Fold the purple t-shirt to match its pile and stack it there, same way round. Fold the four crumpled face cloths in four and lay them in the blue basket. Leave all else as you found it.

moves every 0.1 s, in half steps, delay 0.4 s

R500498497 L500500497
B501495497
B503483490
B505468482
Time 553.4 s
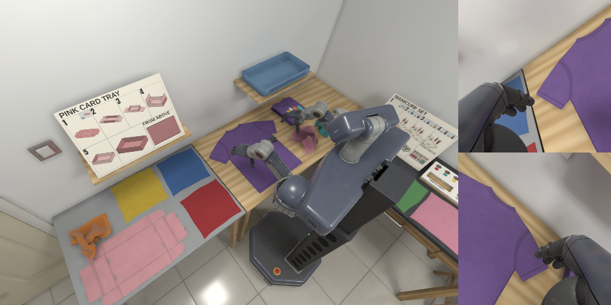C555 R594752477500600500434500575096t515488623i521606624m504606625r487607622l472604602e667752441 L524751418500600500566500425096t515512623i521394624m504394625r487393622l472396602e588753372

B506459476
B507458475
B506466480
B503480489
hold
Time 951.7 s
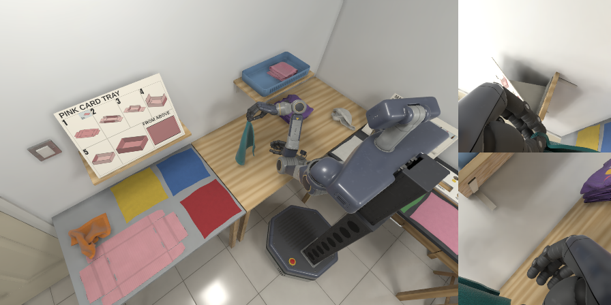C555 R567767449404517523523500597033t515523624i521571625m504571625r487571622l472574609e685769415 L530710451434570474574555460000t515457623i521444626m504444625r487450622l472447609e579748406

hold
hold
hold
hold
hold
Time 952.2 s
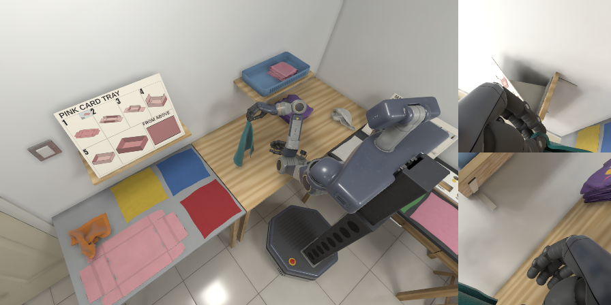C555 R567767449404517523523500597033t515523624i521571625m504571625r487571622l472574609e685769415 L530710451434570474574555460000t515457623i521444626m504444625r487450622l472447609e579748406

hold
hold
hold
hold
hold
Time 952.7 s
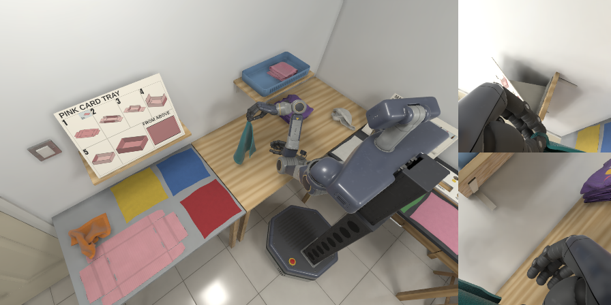C555 R567767449404517523523500597033t515523624i521571625m504571625r487571622l472574609e685769415 L530710451434570474574555460000t515457623i521444626m504444625r487450622l472447609e579748406

hold
hold
hold
hold
hold
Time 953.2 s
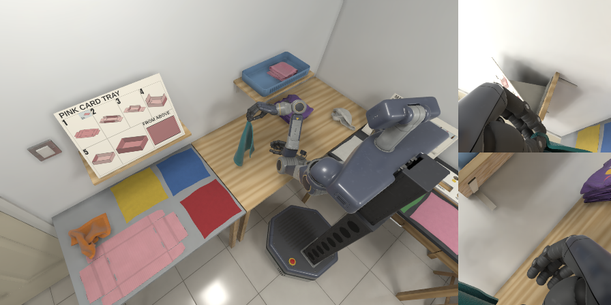C555 R567767449404517523523500597033t515523624i521571625m504571625r487571622l472574609e685769415 L530710451434570474574555460000t515457623i521444626m504444625r487450622l472447609e579748406

hold
hold
hold
hold
hold
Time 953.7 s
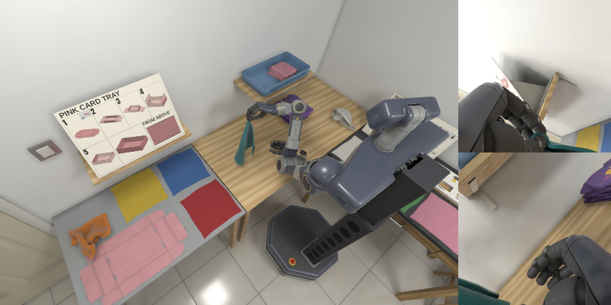C555 R567767449404517523523500597033t515523624i521571625m504571625r487571622l472574609e685769415 L530710451434570474574555460000t515457623i521444626m504444625r487450622l472447609e579748406

hold
hold
hold
hold
hold
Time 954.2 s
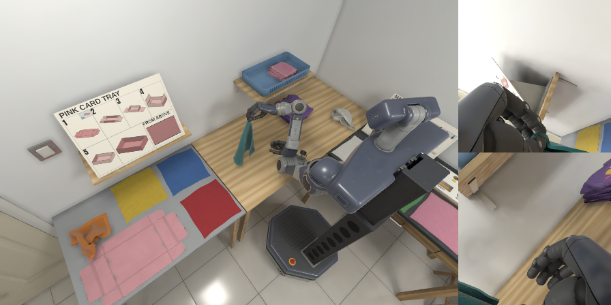C555 R567767449404517523523500597033t515523624i521571625m504571625r487571622l472574609e685769415 L530710451434570474574555460000t515457623i521444626m504444625r487450622l472447609e579748406

hold
hold
hold
hold
hold
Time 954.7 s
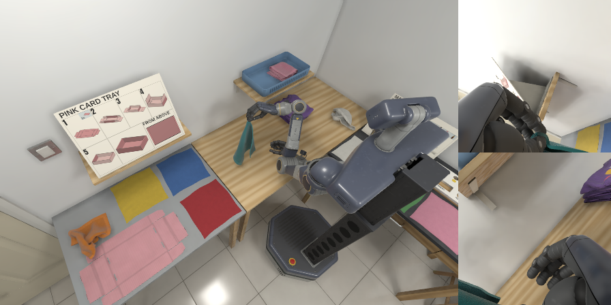C555 R567767449404517523523500597033t515523624i521571625m504571625r487571622l472574609e685769415 L530710451434570474574555460000t515457623i521444626m504444625r487450622l472447609e579748406

hold
hold
hold
hold
hold
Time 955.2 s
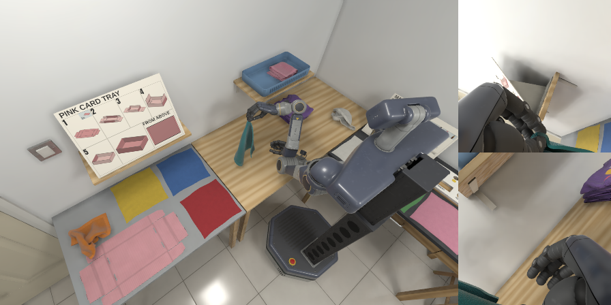C555 R567767449404517523523500597033t515523624i521571625m504571625r487571622l472574609e685769415 L530710451434570474574555460000t515457623i521444626m504444625r487450622l472447609e579748406

hold
hold
hold
hold
hold
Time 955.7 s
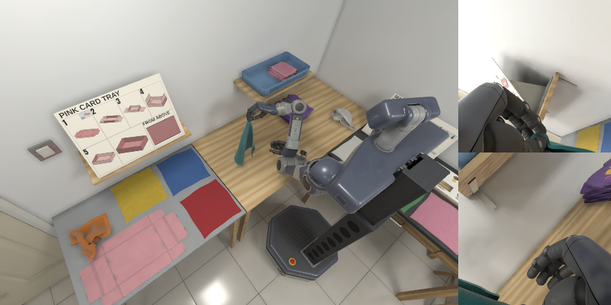C555 R567767449404517523523500597033t515523624i521571625m504571625r487571622l472574609e685769415 L530710451434570474574555460000t515457623i521444626m504444625r487450622l472447609e579748406

hold
hold
hold
hold
hold
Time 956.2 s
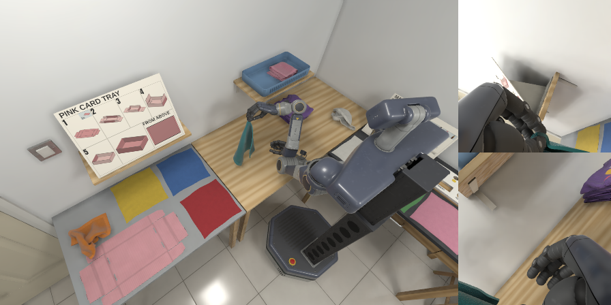C555 R567767449404517523523500597033t515523624i521571625m504571625r487571622l472574609e685769415 L530710451434570474574555460000t515457623i521444626m504444625r487450622l472447609e579748406

hold
hold
hold
hold
hold
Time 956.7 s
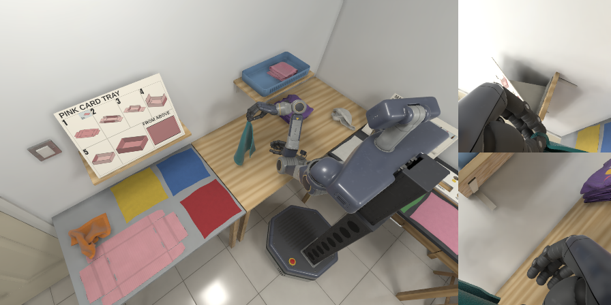C555 R567767449404517523523500597033t515523624i521571625m504571625r487571622l472574609e685769415 L530710451434570474574555460000t515457623i521444626m504444625r487450622l472447609e579748406

hold
hold
hold
hold
hold
